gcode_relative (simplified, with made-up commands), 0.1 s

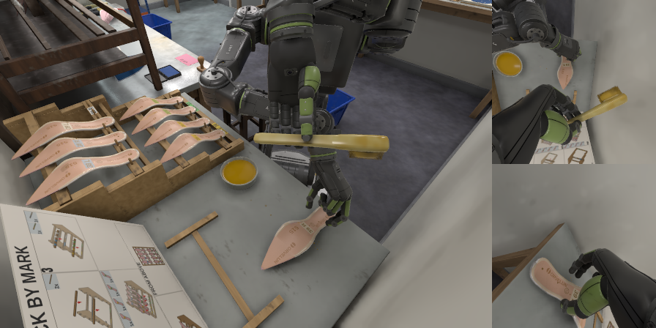R 575 89 852, 39 -24 -89, 54 84 1, 47, tips 15 14 125, 24 76 125, 6 76 126, -10 40 66, -22 39 59. L 651 5 1156, 92 18 -36, 38 -12 92, 3, tips 15 -41 122, 21 -57 126, 4 -60 125, -12 -61 120, -27 -64 109. Base. Camera 924 -16 1387, -65 -16 -75, -23 97 -1

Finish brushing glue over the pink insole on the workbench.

T1 G91 G1 X-5.1 Y4.4 Z2.9 A-1.2 B-3.3 C0.9 S42.0
T1 M100 (thumb) -0.8 0.9 0.0
T2 G91 G1 X-0.3 Y0.2 Z0.2 A0.0 B0.0 C0.0 S0.0
